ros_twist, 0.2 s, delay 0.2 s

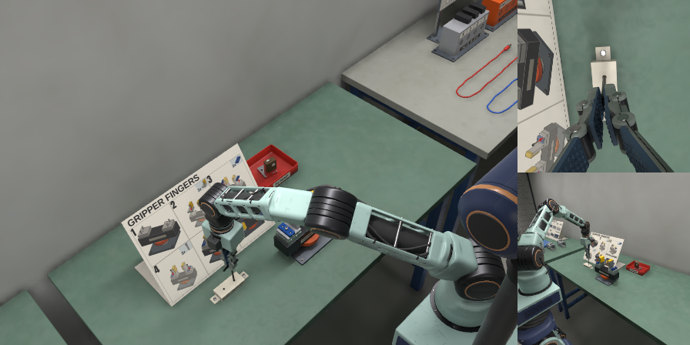R 576 268 115, 0 -3 -100, -98 -20 0, 4. Base. Camera -176 749 1426, 53 -43 -73, -68 -73 -6

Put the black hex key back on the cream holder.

twist: {linear: {x: -0.004, y: -0.003, z: -0.016}, angular: {x: -0.06, y: 0.00, z: 0.00}}
gripper: {position: 0.000}
cmd_vel: {linear: {x: 0.000, y: 0.000}, angular: {z: 0.00}}
